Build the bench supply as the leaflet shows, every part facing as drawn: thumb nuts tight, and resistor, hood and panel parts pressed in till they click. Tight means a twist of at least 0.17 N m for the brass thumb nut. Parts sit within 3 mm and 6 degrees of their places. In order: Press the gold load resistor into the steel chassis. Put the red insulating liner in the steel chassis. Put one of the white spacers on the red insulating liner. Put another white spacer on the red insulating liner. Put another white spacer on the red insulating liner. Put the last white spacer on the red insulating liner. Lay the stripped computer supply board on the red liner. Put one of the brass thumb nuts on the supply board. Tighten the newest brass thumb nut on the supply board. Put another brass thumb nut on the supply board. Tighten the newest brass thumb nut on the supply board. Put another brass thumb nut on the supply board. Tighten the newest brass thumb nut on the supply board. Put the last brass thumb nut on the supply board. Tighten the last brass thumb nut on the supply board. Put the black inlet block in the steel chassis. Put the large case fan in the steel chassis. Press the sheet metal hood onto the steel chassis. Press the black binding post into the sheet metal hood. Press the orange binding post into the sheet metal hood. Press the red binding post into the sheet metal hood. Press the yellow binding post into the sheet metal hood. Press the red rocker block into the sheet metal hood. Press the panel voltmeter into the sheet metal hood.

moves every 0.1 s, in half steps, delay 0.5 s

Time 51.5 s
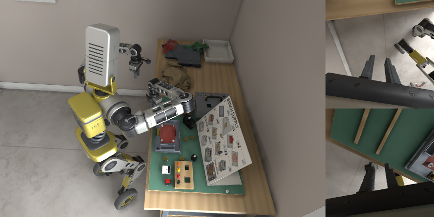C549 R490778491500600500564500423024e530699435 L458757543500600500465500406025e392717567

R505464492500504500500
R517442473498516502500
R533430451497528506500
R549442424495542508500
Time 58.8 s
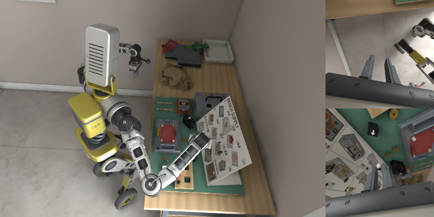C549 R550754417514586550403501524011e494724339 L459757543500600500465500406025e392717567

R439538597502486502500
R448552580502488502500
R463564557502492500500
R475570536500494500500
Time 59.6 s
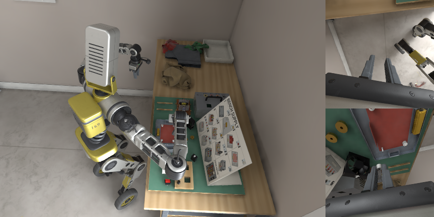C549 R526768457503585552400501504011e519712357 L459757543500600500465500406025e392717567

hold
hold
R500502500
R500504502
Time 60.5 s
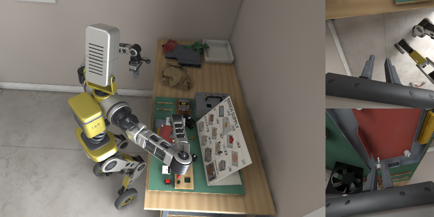C549 R524778460502585552400501503011e522713361 L459757543500600500465500406025e392717567

R500508500e502500502
R500510500e502500502
R500510500e502500502
R500510500e502500502
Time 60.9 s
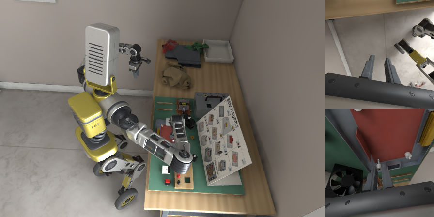C549 R524780460502585552400501503011e523713362 L459757543500600500465500406025e392717567

R500510500
R500508500
hold
hold
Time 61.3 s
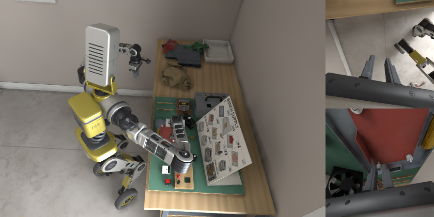C549 R524782460502585552400501503011e523713362 L459757543500600500465500406025e392717567

hold
R500500500500500500510
R500500500500500500507
hold
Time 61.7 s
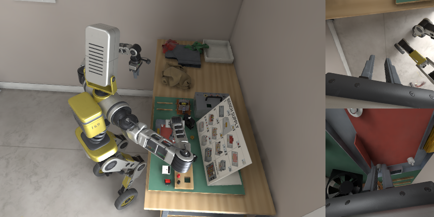C549 R524784460502585552400501503011e524713363 L459757543500600500465500406025e392717567

hold
R500492500
R500476500
R500466498488500501500
R501466492464500503500
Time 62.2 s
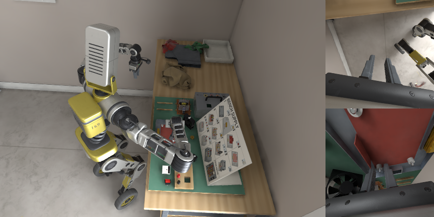C549 R524784460502585552400501503018e524713363 L459757543500600500465500406025e392717567

R499476488445500503500
R499488486438500502500e550450605
R499496486444500501500
R499498490460500500500
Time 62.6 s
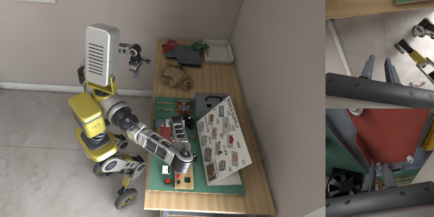C549 R524781459502586551400501503018e524712363 L459757543500600500465500406025e392717567

R499500494478500502500
hold
R500500498498500500500
hold
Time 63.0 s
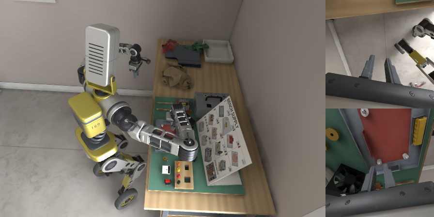C549 R524776457501599515400500503018e533703382 L459757543500600500465500406025e392717567

hold
B500500497
B500500489
B500500477
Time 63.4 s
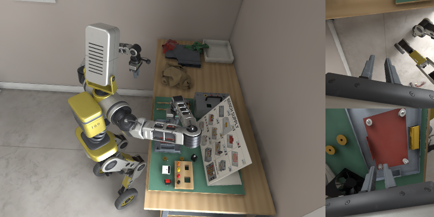C549 R523776456500600500400500503018e534702387 L459757543500600500465500406025e392717567

B500500464
L502500498 B500500453
R502500498 B500500443
B500500435
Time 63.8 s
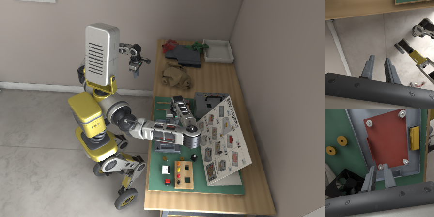C549 R524776454500600500400500504018e534702385 L460757543500600500464500407025e394717567

R500500498 B500500429
B500500425
B500500423
B500500422
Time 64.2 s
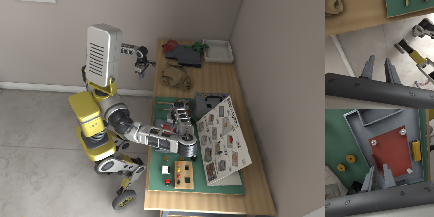C549 R525776440500600500401500517018e525702370 L473757536500600500452500412025e411717569

B500500424
B500500429
B500500435
L500500500 B500500443
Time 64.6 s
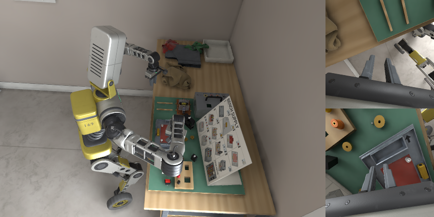C549 R522776416500600500408500539018e506702348 L493757521500600500434500425025e440717568

B500500452
B500500463
R500500502 B500500474
R502500502 L500500502 B500500487
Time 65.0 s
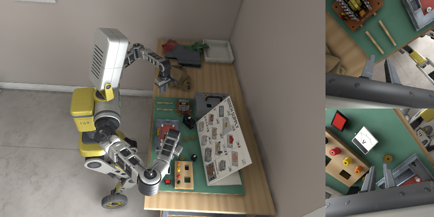C549 R514776395500600500418500558018e484702331 L508757503500600500419500441025e466717560

R502500502
hold
hold
hold
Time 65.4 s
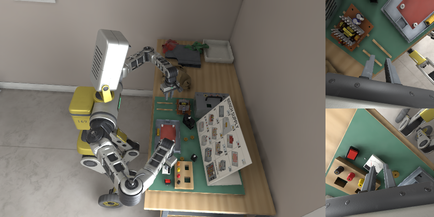C549 R507776384500600500426500567018e471702324 L515757492500600500413500451025e480717554

L518502506500510500504
L539504514500522500514
L570510523500538500500
L596518531500552500509
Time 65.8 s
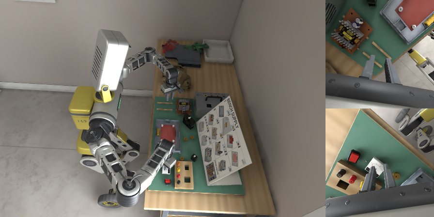C549 R507776384500600500426500567018e471702324 L515757492500600500413500452025e480717553

L602536532500556500500
L590552528500552498500
L558554520500534498500
L525544508500514498500
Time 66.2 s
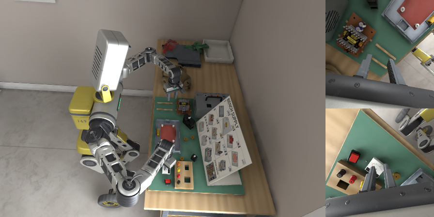C549 R507776384500600500426500567018e471702324 L524758495500600500406500466039e482718552

L508526503
hold
hold
hold
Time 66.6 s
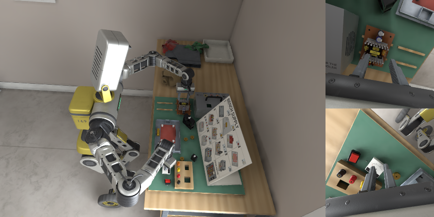C549 R507776384500600500426500567018e471702324 L541768501499600500400499501048e487721547

L500516498500502500500
L500534498
L500540500
L500534500e498508500
L500520500
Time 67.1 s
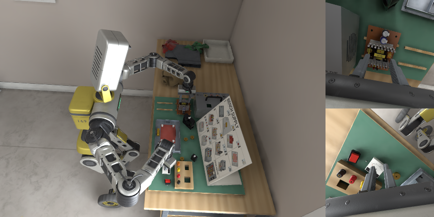C549 R507776384500600500426500567018e471702324 L542771501500600500400500502048e487722547

L500506500500500500460
L500500500500500500460
L500500500500500500463
hold
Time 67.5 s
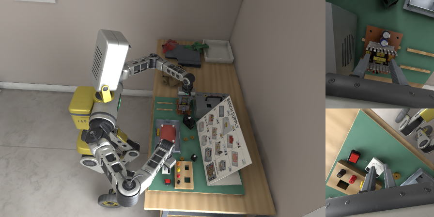C549 R507776384500600500426500567018e471702324 L542778501500600500400500503048e487725546

L500496500
L500484500
L500464498
L497432492
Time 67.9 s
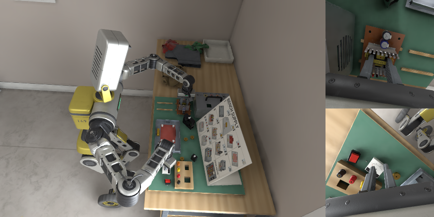C549 R507776384500600500426500567018e471702324 L542779501499600500400499503030e487725546

L492406483
L478406456
L463424426e525468474
L453454405e529480465
L447480397500500500500e532490457
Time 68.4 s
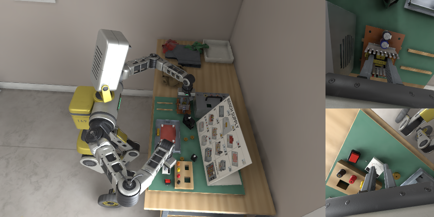C549 R507776384500600500426500567018e471702324 L542774501499600500400499503030e487722546

L446494392e535498447
L444494390e535480443
L444498390e536476437
L446504394e533488431
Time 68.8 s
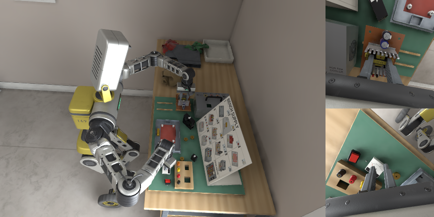C549 R507776384500600500426500567018e471702324 L537756489500600500400500503030e492716541

L452522409
L463540428
L475556449
L485562470
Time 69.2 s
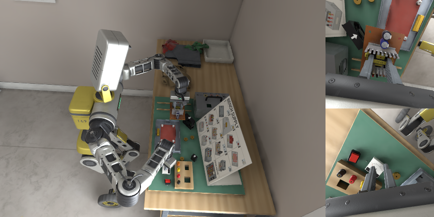C549 R507776384500600500426500567018e471702324 L525755466500600500400500503030e499713529

L493554487
L498540496
L500520498
hold
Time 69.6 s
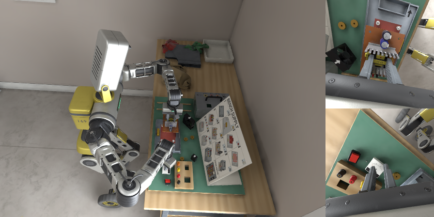C549 R507776384500600500426500567018e471702324 L516761447500600500400500503030e504717517

L500498500
hold
hold
L498500500
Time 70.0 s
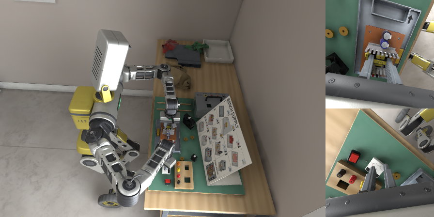C549 R507776384500600500426500567018e471702324 L514772445500600500400500503030e504722516

L498502500
L498506500
L500508500
L500508500
L500506500
L500506500
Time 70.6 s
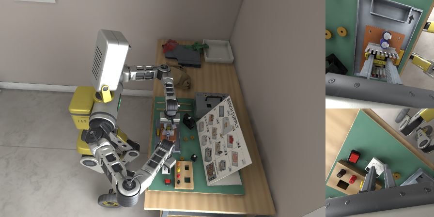C549 R507776384500600500426500567018e471702324 L514773445500600500400500503030e504722516

L502508500
L502508500
L500506500
hold
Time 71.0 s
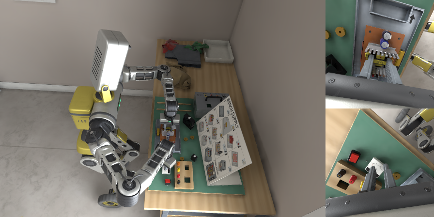C549 R507776384500600500426500567018e471702324 L514775445500600500400500503030e503723516

L500500500
hold
hold
L500500500500500500515
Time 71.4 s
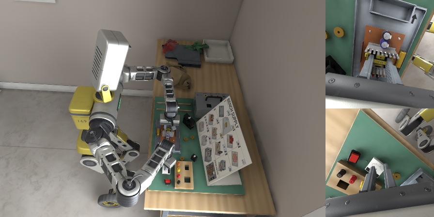C549 R507776384500600500426500567018e471702324 L514777445500600500400500503030e503724516

hold
hold
hold
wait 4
R500490498 L500492500
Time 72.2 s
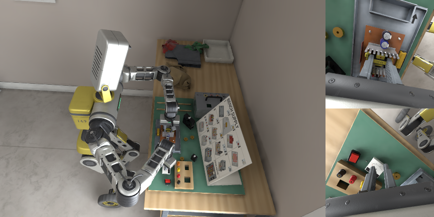C549 R507776384500600500426500567018e471702324 L514777445500600500400500503030e503724516

R502472496 L500478500
R509448487 L502452498500496498500
R519424472 L508424497500488500500
R521422466 L521426492500472500500e508456483
R519442470 L538456485500450500500e506470480
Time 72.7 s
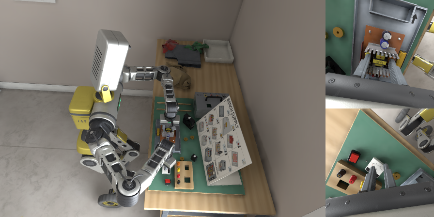C549 R507776383500600500426500567018e470702324 L514777445500600500400500503045e503724516

R512468479 L550488483500434500497e507488472
L552510483500430500500
L552518483500430500500
R502498500 L552518481500430500500
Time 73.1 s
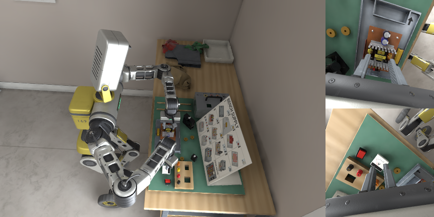C549 R510763379501600500426500567018e466698322 L516765444500600500400500496045e504717514

L552524481500430498500
L550528483500432498500
L548542484500436500500
L541562486500444500500
